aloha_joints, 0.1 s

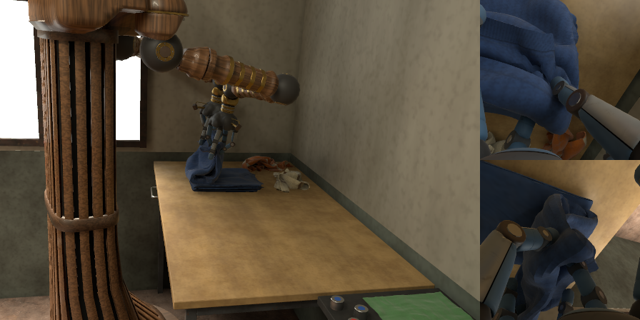R joints 10 77 -98 101 83 -78 -48, 504 173 995, -14 11 -98, -75 64 18, 7, tips 0 -15 176, 116 0 177, -2 12 175, -115 0 177. L joints 65 88 -108 114 83 -84 10, 554 382 1006, -14 12 -98, -75 64 18, 4, tips 0 -4 177, 116 0 177, 4 -28 177, -116 0 177. Torso joints 453. Base. Camera -386 -1558 1484, 49 83 -26, 87 -49 7
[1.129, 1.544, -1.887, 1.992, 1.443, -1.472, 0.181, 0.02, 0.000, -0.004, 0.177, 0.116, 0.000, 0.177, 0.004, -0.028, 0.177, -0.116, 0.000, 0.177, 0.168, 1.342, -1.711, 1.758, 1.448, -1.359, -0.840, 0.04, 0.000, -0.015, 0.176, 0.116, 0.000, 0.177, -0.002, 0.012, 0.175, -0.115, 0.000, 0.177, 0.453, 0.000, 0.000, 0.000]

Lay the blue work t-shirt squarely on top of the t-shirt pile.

[1.110, 1.536, -1.893, 1.966, 1.440, -1.474, 0.177, 0.00, 0.000, -0.013, 0.172, 0.115, 0.000, 0.177, 0.000, -0.014, 0.170, -0.116, 0.000, 0.177, 0.176, 1.340, -1.720, 1.741, 1.456, -1.337, -0.867, 0.00, 0.000, -0.007, 0.171, 0.116, 0.000, 0.176, 0.000, 0.001, 0.168, -0.115, 0.000, 0.177, 0.453, 0.000, 0.000, 0.001]
